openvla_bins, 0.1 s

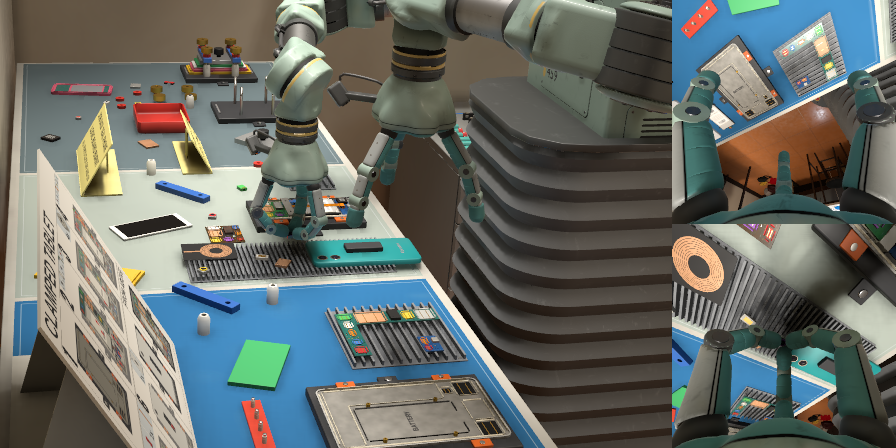R -65 17 1635, -6 92 39, 96 -5 27, 8, tips 0 -12 133, 10 5 132, -11 6 133. L 81 -28 1295, -6 92 39, -22 -39 89, 142, tips 0 82 147, 71 -41 147, -71 -41 147. Base. Camera 696, 6 -92 -39

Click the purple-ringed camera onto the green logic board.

127 124 135 128 128 128 0 128 128 128 128 128 128 128 128 128 128 128 128 128 128 128 255 128 128 128 128 128 128 128 128 128 128 128 128
